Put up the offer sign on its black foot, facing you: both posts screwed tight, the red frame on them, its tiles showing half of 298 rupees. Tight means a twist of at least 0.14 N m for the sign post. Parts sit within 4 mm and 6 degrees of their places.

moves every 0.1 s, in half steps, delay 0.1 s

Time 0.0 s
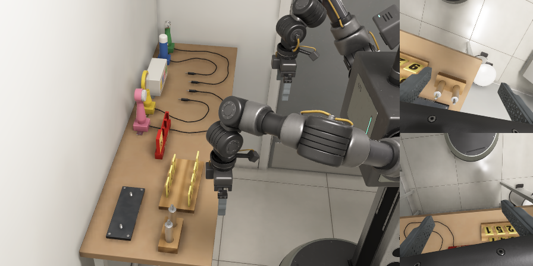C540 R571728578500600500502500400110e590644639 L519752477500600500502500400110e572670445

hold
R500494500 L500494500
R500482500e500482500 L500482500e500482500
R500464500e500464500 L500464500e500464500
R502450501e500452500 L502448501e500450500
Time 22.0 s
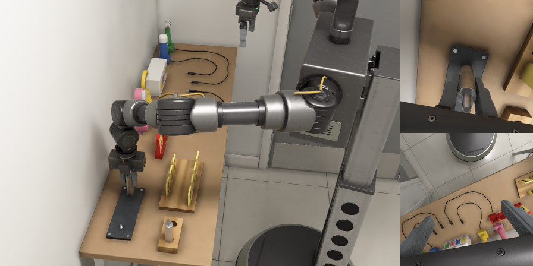C540 R544708626500600500469500405110e582624678 L446791527500600500600500509027e488693492

L500498500500376500500
L501500498500376500500
L501500498500378500500
L500500500500376500500
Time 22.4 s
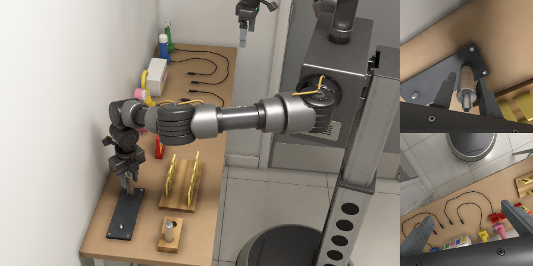C540 R544708626500600500469500405110e582624678 L446791527500600500559500580034e489698490

L500500500498378499500e501510503
L500500500498378499500
L502500501500378500500e497496501
L502500501500378500500e499492502
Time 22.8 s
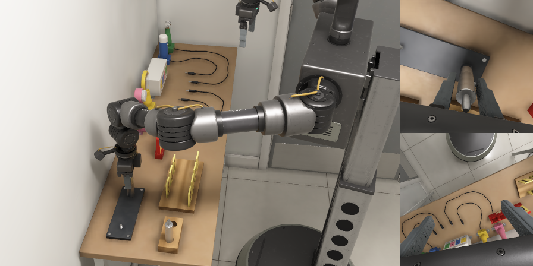C540 R544708627500600500469500405110e582624677 L446791527500600500480500598034e489700490

L500500500500378500500
L502502501500378500500e497500501
L500500500500378500500
L500498500500378500500e500496500
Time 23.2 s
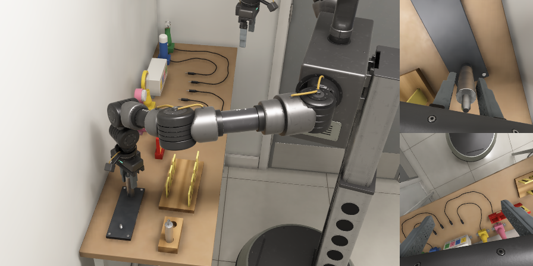C540 R543708626500600500469500405110e582624678 L446791527500600500414500551034e489699490

L503500499500378500500
L500498500500378500500e497494501
L500500500500378500500e497494503
L499498502500376500500
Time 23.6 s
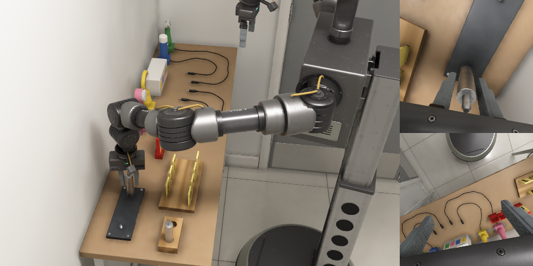C540 R544708626500600500469500405110e582624678 L446791527500600500404500471034e489699490

L502500501500376500500e498500499
L501500498500376500500
L500498500500378500500e497496501
L502500501500378500500
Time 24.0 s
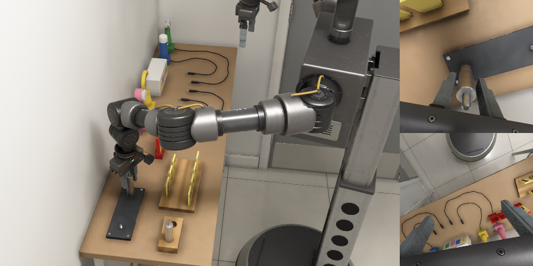C540 R544708626500600500469500405110e582624678 L446791527500600500459500409034e489700490

L499498502500388500466
L500500500500424500500
L501500498500478500500e498500499
L500502500500542500500
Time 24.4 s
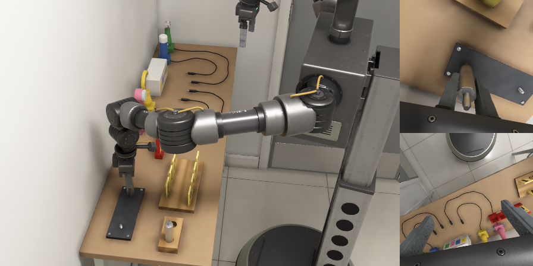C540 R544708626500600500469500405110e582624678 L446791527500600500509500400024e489701489

L500502500500590500500
L500502500500616500500e498478506
L500500500500622500500
L500500500500624500500
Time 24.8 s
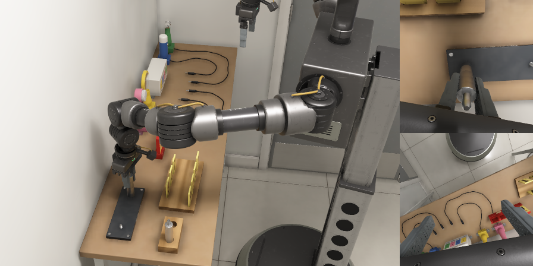C540 R544708626500600500469500405110e582624678 L446791527500600500443500418024e488698490

L500500500500624500500e499472510
L500500500500624500500
L500500500500622500500
L500500500500622500500e500490506
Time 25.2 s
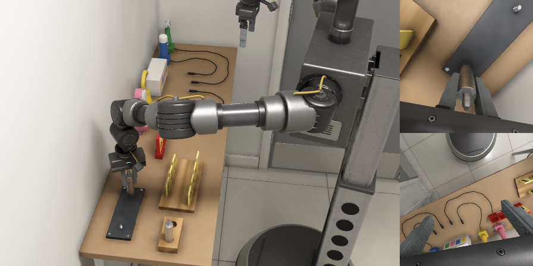C540 R544708627500600500469500405110e582624678 L446791527500600500401500488024e488693492

L499500497500622500500e501504503
Re502500501 L499500497500622500500
L498500499500622500500e499498502
L498500499500622500500e499500502
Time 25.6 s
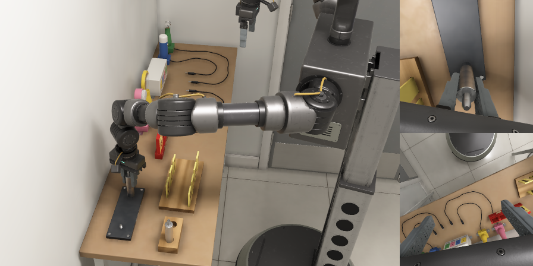C540 R544708626500600500469500405110e582624677 L446791527500600500424500565024e488692493

L498500499500624500500e500504500
L498500499500622500500e500502500
L498500499500622500500e500502500
L498500499500622500500e500502500
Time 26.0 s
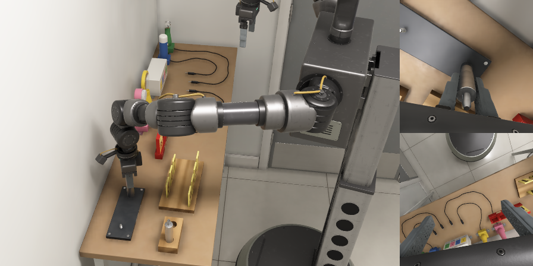C540 R544708626500600500469500405110e582624678 L446791527500600500497500600024e488692492

L498500499500624500500e500504500
L498500499500624500500
L497500501500622500500e499500502
L497500501500620500500
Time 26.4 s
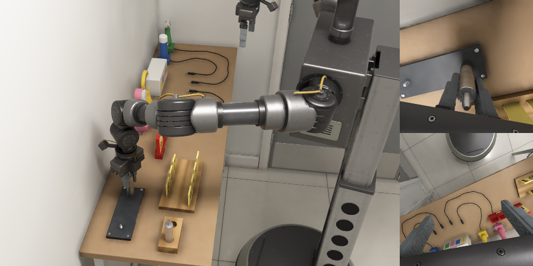C540 R544708626500600500469500405110e582624678 L446791527500600500573500569024e488692492

L497500501500622500500e499500502
L497500501500622500500e499502497
L497500501500624500500e499502497
L499500502500624500500e499496502
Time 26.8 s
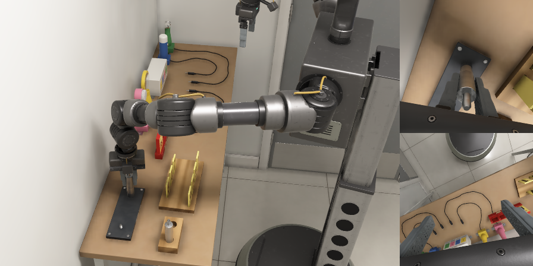C540 R544708626500600500469500405110e582624678 L446791527500600500600500492024e488692492

L499500502500614500510
L499500502500574500500
L499498502500522500500
L500500500500458500500
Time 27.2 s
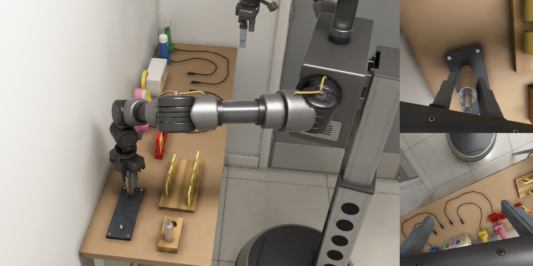C540 R544708626500600500469500405110e582624678 L446791527500600500583500444034e488691493

L501500498500410500500
L501500498500384500500
L501498498500376500500
L500500500500378500500
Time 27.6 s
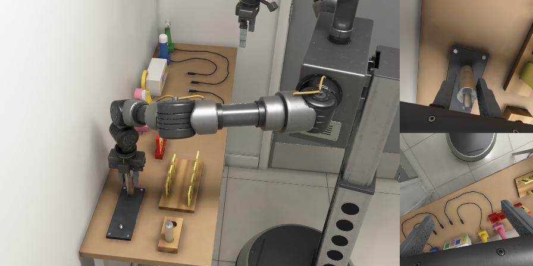C540 R544708626500600500469500405110e582624678 L446791527500600500600500510034e488695491

L500500500500378500500
L500500500500378500500
L500500500500378500500
L500500500500378500500e498506499
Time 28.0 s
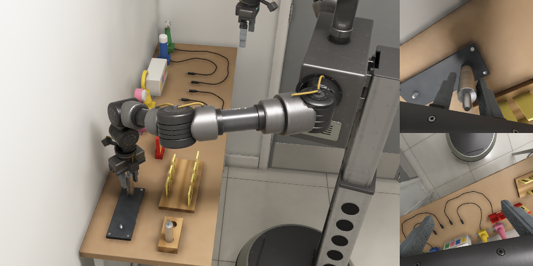C540 R544708626500600500469500405110e582624678 L446791527500600500559500580034e489700489

L502500501498378499500e498496506
L499498502498378499500
L502500501500378500500e498498499
L500500500499378502500
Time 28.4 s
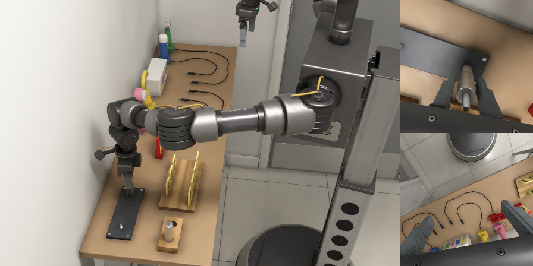C540 R544708627500600500469500405110e582624677 L446791527500600500480500598034e489700490

L500500500500378500500e499494502
L502502501500378500500
L500500500500378500500e500500500
L502500501500376500500e498500499
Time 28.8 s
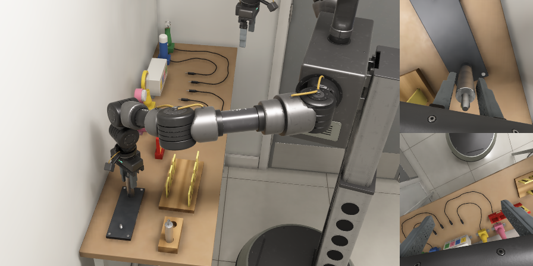C540 R544708626500600500469500405110e582624678 L446792527500600500414500551034e489700490

L500498500500376500500e497496501
L500498500500378500500e499494502
L501500498500378500500
L500500500500378500500e500500500
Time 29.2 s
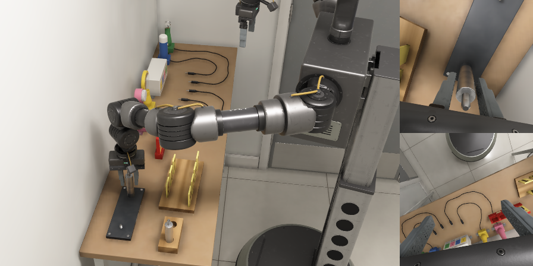C540 R544708626500600500469500405110e582624678 L446791527500600500404500471034e489700490

L502502501500378500500e500498500
L499498502500378500500e499494502
L502498501500386500500e498500499
L500498500500424500500
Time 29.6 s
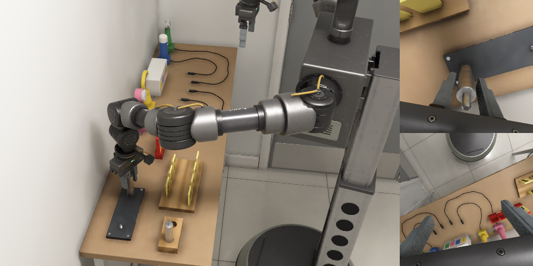C540 R544708626500600500469500405110e582624678 L446791527500600500456500410034e489699490

L500500500500466500500
hold
hold
hold
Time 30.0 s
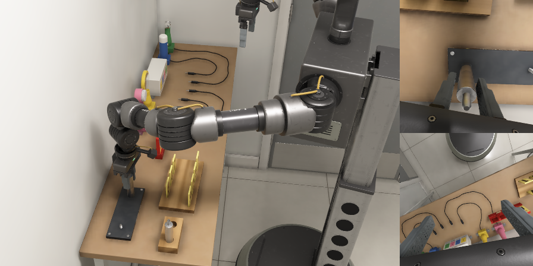C540 R544708626500600500469500405110e582624678 L446791527500600500471500404034e489700490

L500498500500548500466
L500498500500594500500e498480506
L500500500500620500500
L501500498500622500500
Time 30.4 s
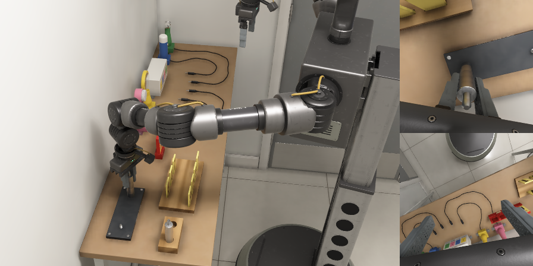C540 R544708626500600500469500405110e582624678 L446791527500600500428500431024e488697491

L501500498500622500500e500476508
L501500498500622500500
L501500498500622500500
L499500497500622500500e500490506
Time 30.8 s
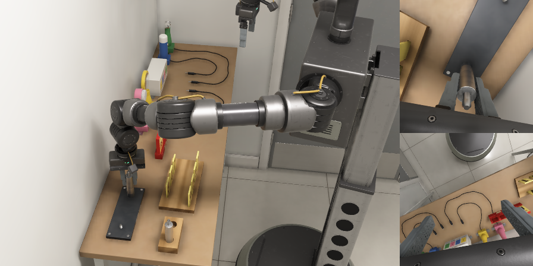C540 R544708627500600500469500405110e581624678 L446791527500600500400500506024e488693492

L499500497500622500500e500496500
L499500497500622500500e501504498
L499500497500622500500
L498500499500624500500e500504500
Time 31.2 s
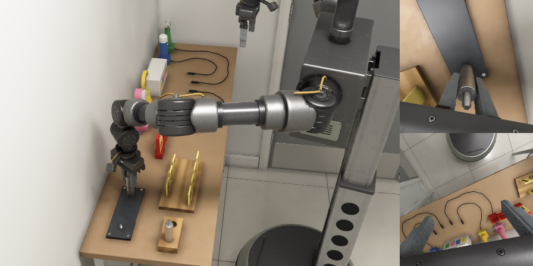C540 R544708627500600500469500405110e582624677 L446791527500600500438500578024e488692492

L496500499500622500500
L496500499500622500500e500500500
L496498499500622500500e500500500
L496498499500622500500e501506498
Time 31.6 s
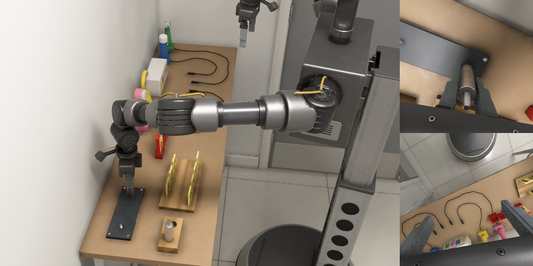C540 R544708626500600500469500405110e582624677 L446791527500600500516500599024e488692492

L496498499500624500500
L497498501500622500500e499500502
L497498501500622500500
L497498501500622500500e500504500
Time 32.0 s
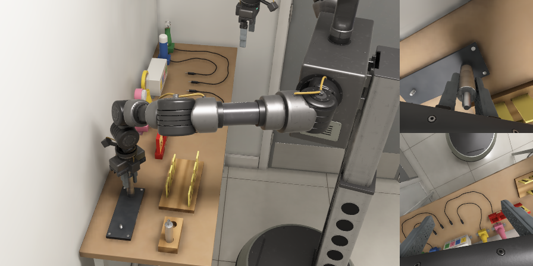C540 R544708626500600500469500405110e582624678 L446791527500600500584500554024e488692492

L497498501500622500500
L497498501500624500500e499500502
L499498502500624500500
L499498502500616500510
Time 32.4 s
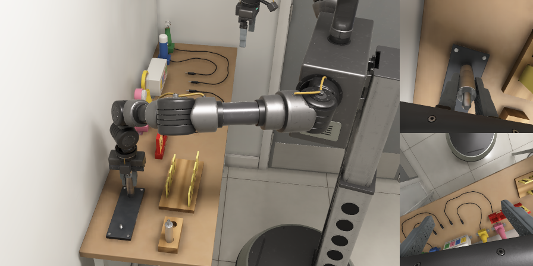C540 R544708626500600500469500405110e582624678 L446791527500600500596500474024e488691493

L499498502500574500500
L499498502500522500500
L499498502500458500500
L500500500500408500500
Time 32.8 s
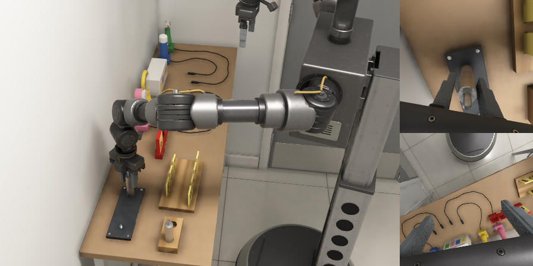C540 R544708627500600500469500405110e582624678 L446791527500600500588500453034e488690493

L501500498500382500500
L501502498500378500500
L500500500500378500500
L500500500500378500500
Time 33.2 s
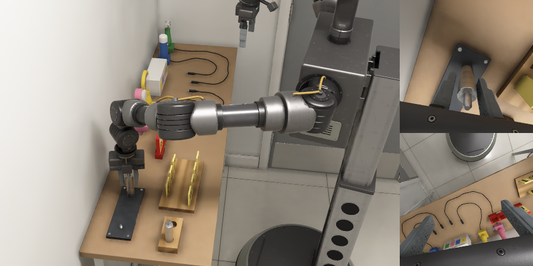C540 R544708626500600500469500405110e582624678 L446791527500600500595500531034e488695491

L502500501500376500500
L502500501500378500500
L500500500500376500500e499516497
L498500499500376500500e497504501
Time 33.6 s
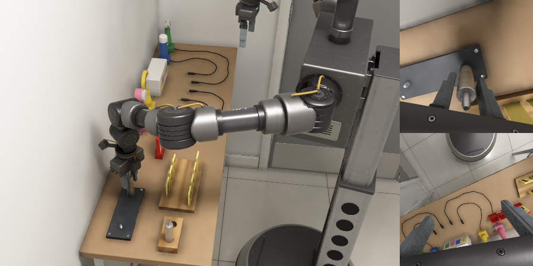C540 R544708626500600500469500405110e582624678 L446791527500600500540500592034e489700489

L500500500498376499500e500496506
L502498501500378500500e498498499
L502498501500378500500e500494500
L500498500500380500500
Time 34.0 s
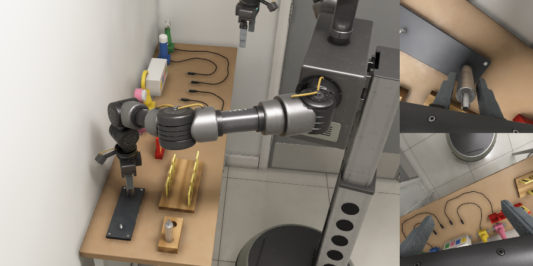C540 R544708627500600500469500405110e582624677 L446791527500600500459500591034e489699490

L500502500500378500500e499502502
L500502500500378500500e500502500
L500500500500378500500e500500500
L502500501500376500500e497498501
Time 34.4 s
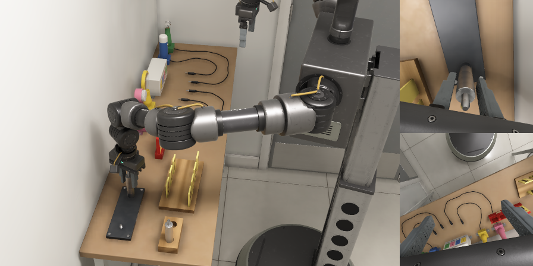C540 R543708626500600500469500405110e582624678 L446791527500600500405500531034e489700490

L502498501500376500500
L502498501500378500500e500498500
L501500498500378500500
L498500499500378500500e501492503
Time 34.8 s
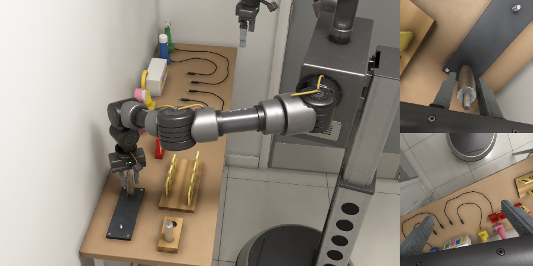C540 R544708626500600500469500405110e581624678 L446791527500600500413500450034e489700490

L500502500501376498500
L499498502500376500500e499492504
L502498501500378500500
L500498500500388500466
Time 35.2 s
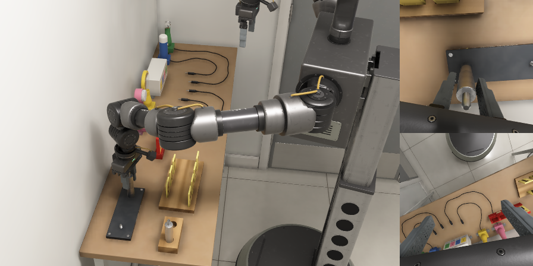C540 R544708626500600500469500405110e582624678 L446791527500600500479500402034e489699490

L503502499500426500500
L500500500500478500500
L500500500500542500500
L500500500500590500500
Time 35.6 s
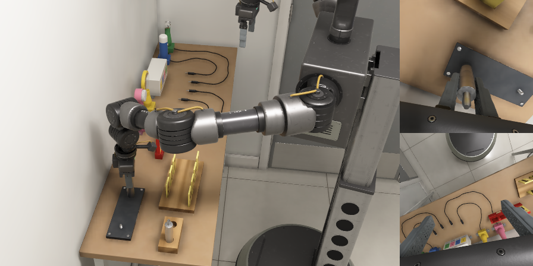C540 R544708626500600500469500405110e581624678 L446791527500600500501500400024e489701490

L500500500500616500500e498478506
L500500500500624500500
L500500500500622500500e496472507
L500500500500622500500
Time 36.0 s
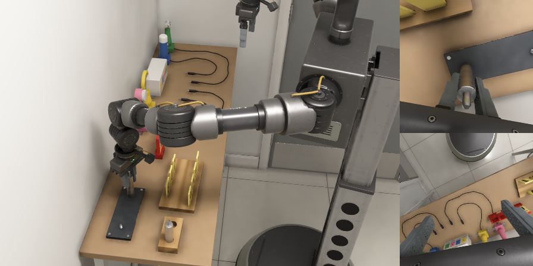C540 R544708626500600500469500405110e582624677 L446791527500600500428500430024e488697491

L500500500500622500500
L500500500500622500500
L500500500500624500500
L498500499500624500500e499494502
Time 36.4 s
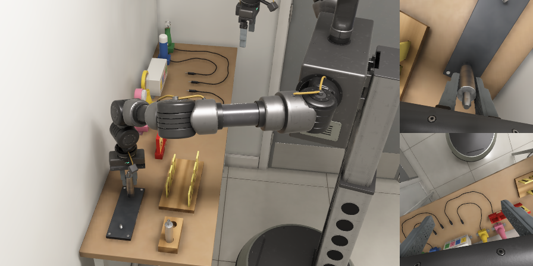C540 R544708626500600500469500405110e582624677 L446791527500600500400500506024e488693492

L498500499500624500500
L498500499500622500500e500502500
L498500499500622500500e500500500
L498500499500622500500e500498500
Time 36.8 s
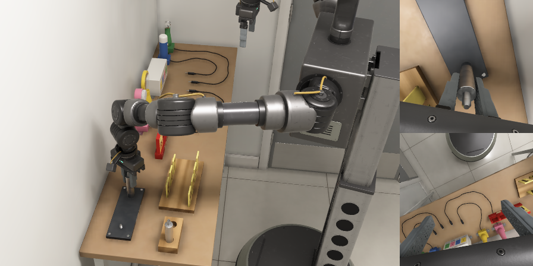C540 R544708626500600500469500405110e582624678 L446791527500600500438500579024e488692492

L498500499500622500500e500500500
L498500499500622500500
L498500499500622500500e500502500
L498500499500624500500e500502500
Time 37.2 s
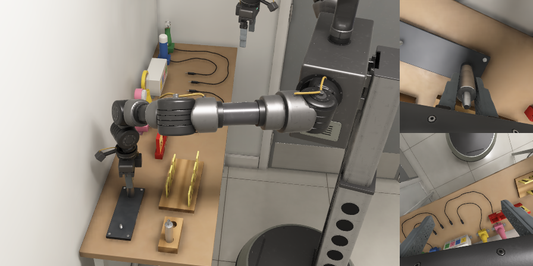C540 R544708626500600500469500405110e582624678 L446791527500600500517500599024e488692492

L498500499500622500500e500502500
L497500501500622500500e499500502
L497498501500624500500e499500502
L497498501500622500500e499498502
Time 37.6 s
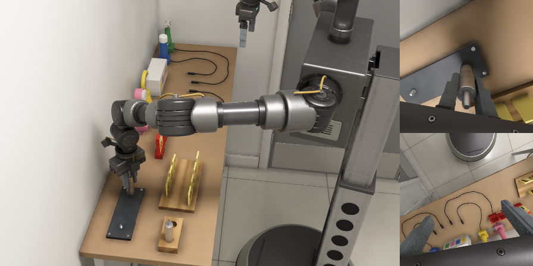C540 R544708626500600500469500405110e582624678 L446791527500600500584500554024e488692492

L497498501500624500500e500502500
L499498502500622500500e500504500
L499498502500622500500
L499498502500616500500
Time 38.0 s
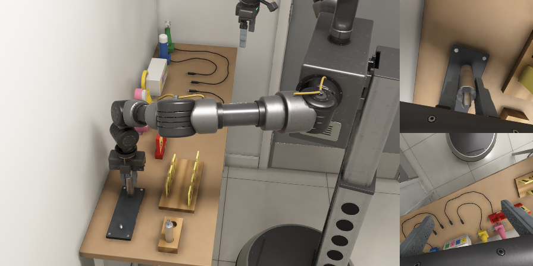C540 R544708626500600500469500405110e582624678 L446791527500600500597500475025e488692492

L500498500500580500500
hold
L498498499500510500500
hold
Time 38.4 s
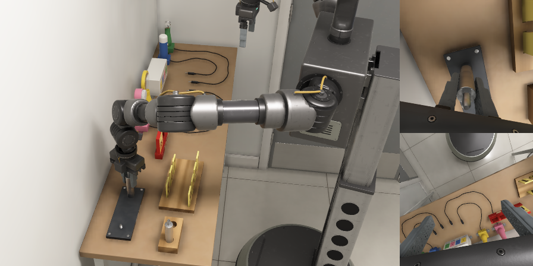C540 R544708626500600500469500405110e582624678 L446791527500600500583500444025e488690493

hold
L498498499500502500512
hold
hold
hold
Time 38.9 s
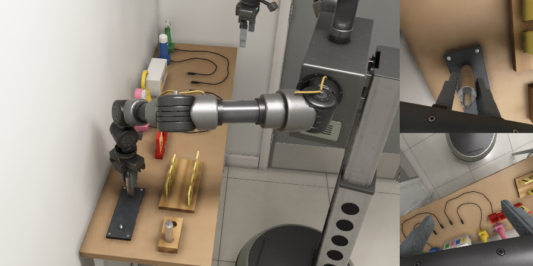C540 R544708626500600500469500405110e582624678 L446791527500600500582500443036e488690493

hold
hold
L502478501
L502454501
L500432500
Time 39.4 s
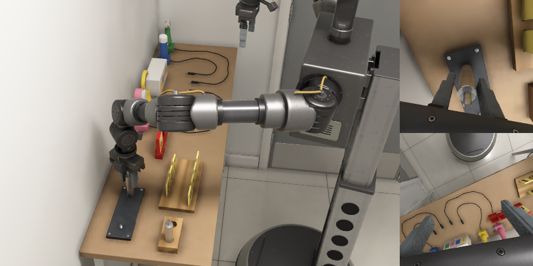C540 R543708626500600500469500405110e582624678 L446789527500600500582500443036e488687493

L501428498500498500500
L503426497500488500500
L509430492500474500500
L522442471500452500500
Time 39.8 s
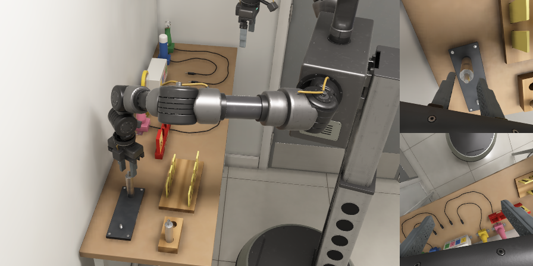C540 R544708626500600500469500405110e582624678 L446775526500600500585500447036e490679489

L534456450500432500504
L541470442500412500500
L541478442500398500504
L543486442501392498500
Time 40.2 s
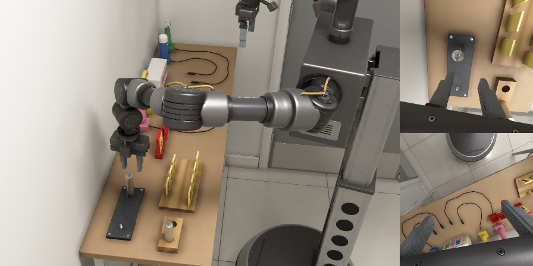C540 R544708626500600500469500405110e582624678 L453766517499600500600501494044e495677475

L546488441501390498504e535494429
L550490434499390497500e540494426
L555490429498392499500e545496424
L557492425500390500500e550506419
